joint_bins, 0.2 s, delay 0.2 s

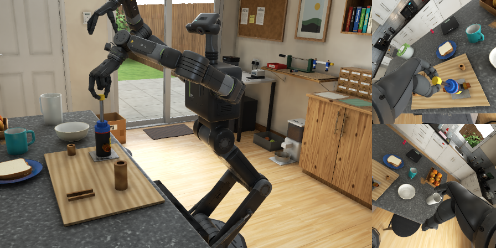R joints 133 33 -74 74 -92 108 -139, 465 -195 473, 0 0 -100, 100 0 0, 96, tips 15 -12 123, 21 106 124, 4 106 125, -13 107 122, -28 104 102. L joints 118 31 -93 89 76 -92 73, 554 149 261, 0 1 -100, -95 -31 -1, 18, tips 15 -29 124, 23 -62 125, 6 -62 125, -10 -43 56, -22 -42 51. Torso joints 304. Base. Camera 776 1404 565, -40 -86 -31, -91 41 3

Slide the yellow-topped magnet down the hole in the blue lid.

128 128 128 129 128 128 128 255 128 128 128 128 128 128 128 128 128 128 128 128 128 128 128 121 130 120 137 121 137 138 9 128 128 128 128 128 128 128 128 128 128 128 128 128 128 128 128 128 128 128
